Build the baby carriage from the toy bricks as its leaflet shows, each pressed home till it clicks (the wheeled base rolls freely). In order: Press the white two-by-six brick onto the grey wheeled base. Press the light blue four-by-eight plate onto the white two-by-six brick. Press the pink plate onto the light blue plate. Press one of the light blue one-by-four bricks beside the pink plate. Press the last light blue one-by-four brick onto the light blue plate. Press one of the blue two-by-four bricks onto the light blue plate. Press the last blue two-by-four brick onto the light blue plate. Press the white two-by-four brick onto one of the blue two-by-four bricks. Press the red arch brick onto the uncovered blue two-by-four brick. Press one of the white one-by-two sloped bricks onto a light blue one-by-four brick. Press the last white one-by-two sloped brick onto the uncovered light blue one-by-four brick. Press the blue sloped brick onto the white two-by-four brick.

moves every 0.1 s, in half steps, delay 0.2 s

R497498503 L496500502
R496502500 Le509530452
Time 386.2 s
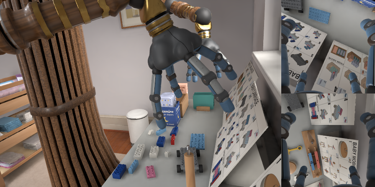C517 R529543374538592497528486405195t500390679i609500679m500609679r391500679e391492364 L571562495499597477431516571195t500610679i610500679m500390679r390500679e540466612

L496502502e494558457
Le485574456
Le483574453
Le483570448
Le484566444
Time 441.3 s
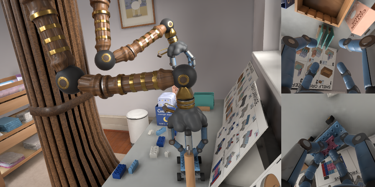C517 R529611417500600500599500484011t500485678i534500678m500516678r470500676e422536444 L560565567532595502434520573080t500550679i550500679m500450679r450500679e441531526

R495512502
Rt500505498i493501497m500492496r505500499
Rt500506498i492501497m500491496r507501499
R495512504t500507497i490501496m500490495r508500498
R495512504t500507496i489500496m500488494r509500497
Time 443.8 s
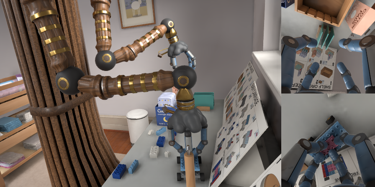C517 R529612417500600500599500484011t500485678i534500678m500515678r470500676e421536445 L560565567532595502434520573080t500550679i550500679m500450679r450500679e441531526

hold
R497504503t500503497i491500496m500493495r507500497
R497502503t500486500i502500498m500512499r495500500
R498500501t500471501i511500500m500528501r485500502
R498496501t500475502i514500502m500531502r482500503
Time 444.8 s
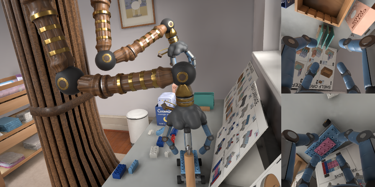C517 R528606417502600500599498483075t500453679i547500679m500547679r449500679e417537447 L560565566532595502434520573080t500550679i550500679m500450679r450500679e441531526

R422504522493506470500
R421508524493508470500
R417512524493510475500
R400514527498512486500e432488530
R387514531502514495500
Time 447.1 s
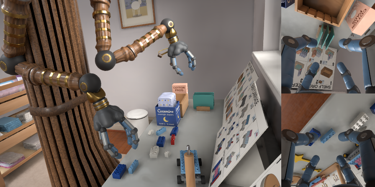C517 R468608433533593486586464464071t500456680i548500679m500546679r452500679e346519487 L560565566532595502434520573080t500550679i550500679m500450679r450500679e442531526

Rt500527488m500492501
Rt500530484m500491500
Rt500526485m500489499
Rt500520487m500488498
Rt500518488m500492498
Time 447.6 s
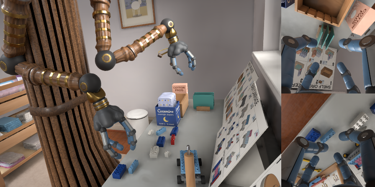C517 R468608433533593486586464464019t500495666i550500679m500533681r450500679e346519487 L560565566532595502434520573080t500550679i550500679m500450679r450500679e442531526

Rt500517487
Rt500517479
Rt500517479
Rt500515480
R496506502t500509485
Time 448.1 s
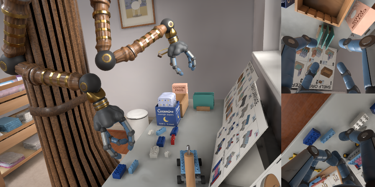C517 R468608433533593486586464464000t500525639i550500679m500525679r450500679e346519487 L560565566532595502434520573080t500550679i550500679m500450679r450500679e442531526

R500516500t500504490
R505526498t500501494
R509538496t500501496
R513546494
R515550493
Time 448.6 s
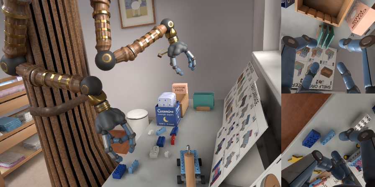C517 R470613432533593486586464464000t500534622i550500679m500525679r450500679e349520486 L560565566532595502434520573080t500550679i550500679m500450679r450500679e442531526

R515550493t500500501
R511544495t500500501
R507534497
R504522498
R500514500
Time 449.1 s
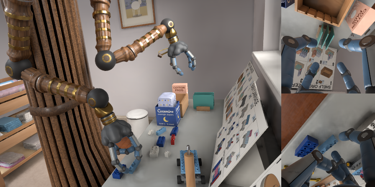C517 R474624430533593486586464464000t500534622i550500679m500525679r450500679e355525482 L560565566532595502434520573080t500550679i550500679m500450679r450500679e442531526

hold
R498504501
hold
hold
Ri491500500r510500500
Ri493500502r508500502
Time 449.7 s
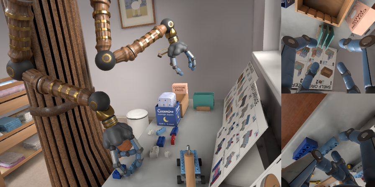C517 R474626430533593486586464464000t500534622i550500679m500525679r450500679e355525482 L560565566532595502434520573080t500550679i550500679m500450679r450500679e442531526

Ri492500501r508500501
Ri490500500r510500499
Ri489500498r510500498
Ri489500498r511500498
Ri487501497r513501497
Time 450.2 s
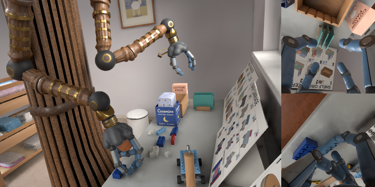C517 R474626430533593486586464464000t500534622i540500681m500525679r460500681e355525482 L560565566532595502434520573080t500550679i550500679m500450679r450500679e442531526

Rr514501496
Rr516501494
hold
Rr516499494
hold
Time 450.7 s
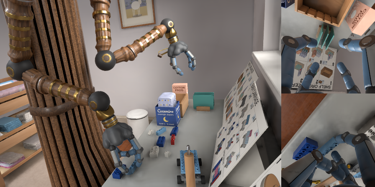C517 R474626430533593486586464464000t500534622i539501682m500525679r461501681e355525482 L560565566532595502434520573080t500550679i550500679m500450679r450500679e442531526

R498500501
R504486500500498500500
R512470497
R536462488501494502500
R564458480502490504500
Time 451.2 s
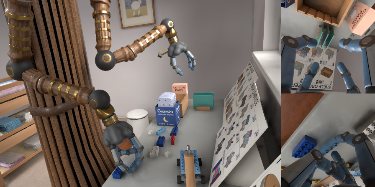C517 R476622429533593486587464465000t500534622i540501682m500525679r462500681e355525482 L560565566532595502434520573080t500550679i550500679m500450679r450500679e442531526

R584454473502488504500
R595450468500486504500
R599448467501486502500
R597452468502486499500
R592464470501488497500
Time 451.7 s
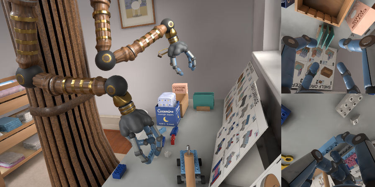C517 R499608422532594490591467475000t500534622i540501682m500525679r462500681e374534470 L560565566532595502434520573080t500550679i550500679m500450679r450500679e442531526

R581478475500488496500
R562494481500490496500
R544506487500494496500
R525510493
R510508498499498498500
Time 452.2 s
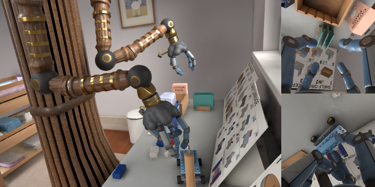C517 R520603415535594494592465484000t500534622i540501682m500525679r462500681e391538460 L560565566532595502434520573080t500550679i550500679m500450679r450500679e441531526

hold
hold
hold
hold
R497516499503496501500
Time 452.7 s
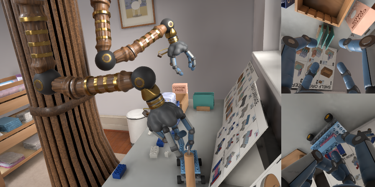C517 R521604414535593494592464485000t500534622i540501682m500525679r462500681e392538459 L560565566532595502434520573080t500550679i550500679m500450679r450500679e441531526

R495530498504492500500
R496530500
R496524502500498500500
R498514501
R498508501
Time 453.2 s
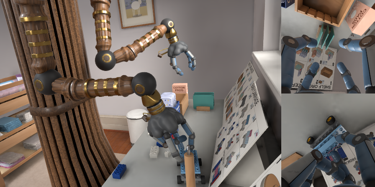C517 R521609414535594497593465487000t500534622i540501682m500525679r462500681e393538459 L560565566532595502434520573080t500550679i550500679m500450679r450500679e441531526

R498506501
R499508503
hold
R496506502
hold
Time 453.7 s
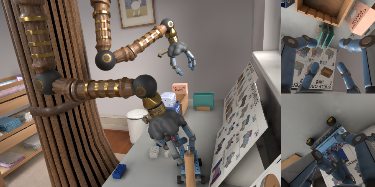C517 R521610414535594497593465488000t500534622i540501682m500525679r462500681e394538459 L560565566532595502434520573080t500550679i550500679m500450679r450500679e441531526

hold
Ri510500500r490500500
Ri509500500r492500499
Ri509500500r493500499
Ri507500499r490500500
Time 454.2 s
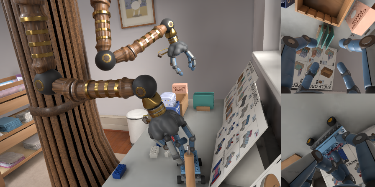C517 R521611414535594497593465488000t500534622i546501682m500525679r457500680e394538459 L560565566532595502434520573080t500550679i550500679m500450679r450500679e441531526

Ri502499499r493500500
Ri500499498r497500500
hold
Rr501500499
Ri500500499
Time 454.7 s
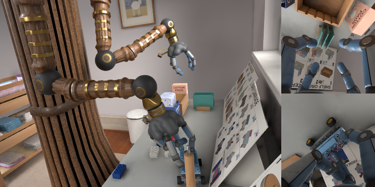C517 R521611414535594497593465488000t500534622i550500680m500525679r450500680e394538459 L560565566532595502434520573080t500550679i550500679m500450679r450500679e441531526

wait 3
R495492502
R492480501
R488466503
R484458503
R486460502
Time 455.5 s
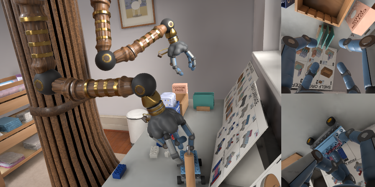C517 R520607414535594497593465488000t500534622i550500679m500525679r451500679e392538459 L560565566532595502434520573080t500550679i550500679m500450679r450500679e441531526

R488468503
R493484503
hold
hold
R495496502
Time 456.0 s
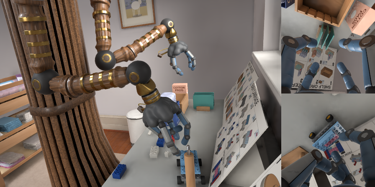C517 R518598414535594497593465488000t500534622i550500679m500525679r451500679e391538460 L560565566532595502434520573080t500550679i550500679m500450679r450500679e441531526

R495488502501500502500
R501488502502500510500
R512490501503500523500
R518494501504502533500
R522500499503502540500
